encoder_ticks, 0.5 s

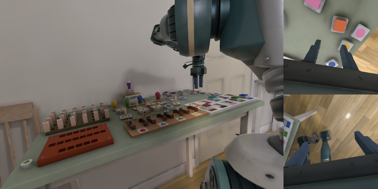R joints 106 63 -85 115 -75 104 -125, 384 -271 235, 0 0 -100, 0 -100 0, 110. L joints 100 29 -117 75 -75 71 -78, 556 185 58, 0 0 -100, 87 -49 0, 48. Torso joints 323. Base. Camera -361 210 211, 91 37 -20, 36 -93 -10
3256,2765,1084,3362,1200,3236,623,110,3183,2373,721,2896,1193,2859,1160,48,323,0,0,2048

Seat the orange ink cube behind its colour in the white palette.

3256,2765,1084,3362,1200,3236,623,110,3146,2354,729,2767,1204,2871,1081,48,323,0,0,2048
